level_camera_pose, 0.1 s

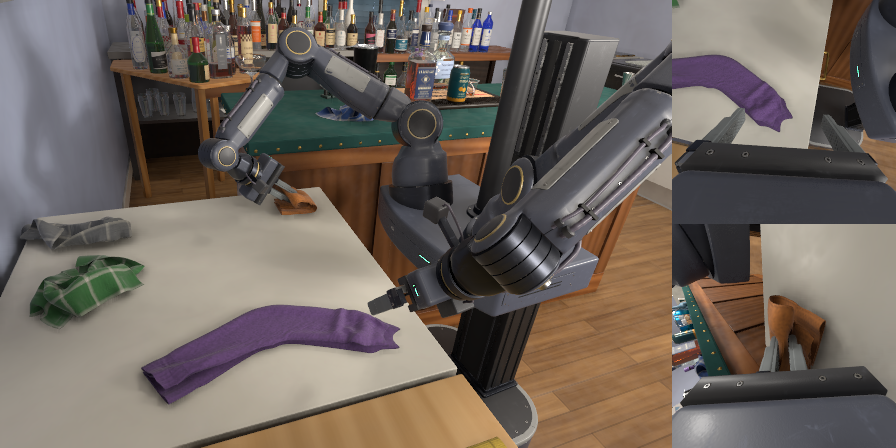R -98 485 1003, 65 62 44, -51 79 -35, 12. L 128 413 522, -33 74 58, 87 0 50, 110. Base. Camera 1301, 2 49 87, 100 -4 0
R475621501565562544449579465012 L532603381467574558587500550110 B500500500

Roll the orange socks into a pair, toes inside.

R476621501566562543448579466006
